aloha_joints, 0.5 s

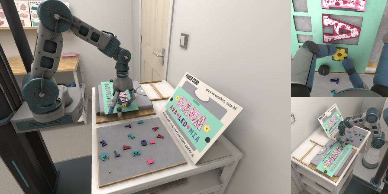R joints 84 -102 16 115 0 49 59, 405 -59 67, 0 0 -100, 76 -65 0, 25, tips 0 -21 157, 124 0 139, 0 22 157, -124 0 138. Torso joints 577. Base. Camera 307 -775 507, 26 83 -49, 96 -28 2
[1.474, -1.782, 0.280, 2.010, -0.005, 0.852, 1.022, 0.15, 0.000, -0.021, 0.157, 0.124, 0.000, 0.139, 0.000, 0.022, 0.157, -0.124, 0.000, 0.138, 0.577, 0.000, 0.000, 0.000]

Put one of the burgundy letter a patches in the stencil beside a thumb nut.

[1.469, -1.768, 0.251, 1.996, -0.006, 0.897, 1.005, 0.15, 0.000, -0.021, 0.157, 0.123, 0.000, 0.138, 0.000, 0.021, 0.157, -0.124, 0.000, 0.138, 0.577, 0.000, 0.000, 0.000]
